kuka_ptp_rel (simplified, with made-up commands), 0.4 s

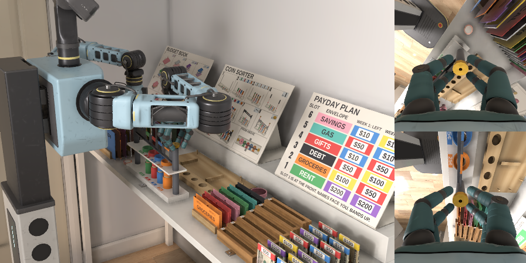R joints 87 40 -84 126 -89 96 -97, 350 -91 197, -1 -1 -100, 100 4 -1, 23, tips 19 -20 131, 19 20 131, -19 20 131, -19 -20 131. L joints 104 66 -100 134 -85 88 108, 350 209 199, 0 1 -100, 75 66 0, 23, tips 19 20 131, 19 -20 131, -19 -20 131, -19 20 131. Torso joints 713. Base. Camera -395 -1441 788, 49 80 -34, 85 -52 0

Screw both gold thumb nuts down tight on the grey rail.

R: PTP_REL {A1 -0.66, A2 0.00, A3 0.60, A4 -0.34, A5 0.00, A6 0.42, A7 -36.12}
R: GRIP(8.2)
R: SET_thumb({thumb_x 0.1, thumb_y 8.7, thumb_z -0.4})
R: SET_index({index_x 0.0, index_y -8.0, index_z 0.0})
R: SET_middle({middle_x 0.0, middle_y -8.2, middle_z -0.3})
R: SET_ring({ring_x 0.0, ring_y 7.8, ring_z 0.1})
L: PTP_REL {A1 1.30, A2 -0.16, A3 -1.22, A4 -0.10, A5 0.47, A6 -0.34, A7 36.28}
L: GRIP(7.8)
L: SET_thumb({thumb_x 0.0, thumb_y -8.5, thumb_z 0.0})
L: SET_index({index_x 0.0, index_y 8.6, index_z -0.5})
L: SET_middle({middle_x 0.0, middle_y 8.0, middle_z 0.0})
L: SET_ring({ring_x 0.0, ring_y -6.5, ring_z 0.1})
